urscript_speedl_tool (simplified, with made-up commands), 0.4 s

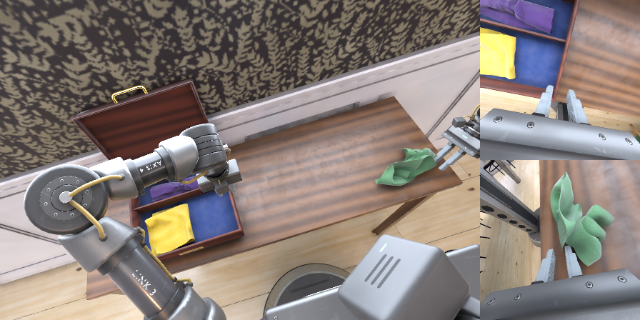R 540 840 411, -55 74 -39, -33 24 91, 20. L -145 701 302, 0 100 0, 96 0 27, 27. Base. Camera 883, -13 86 49, 99 15 0

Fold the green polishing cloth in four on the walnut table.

right: speedl(in_tool([0.000, 0.001, 0.031, 0.00, 0.00, 0.00]), a=5)
right: rq_move(208)
left: speedl(in_tool([0.000, 0.000, 0.000, 0.00, 0.00, 0.00]), a=5)
left: rq_move(192)
set_base([0.000, 0.000, 0.000])
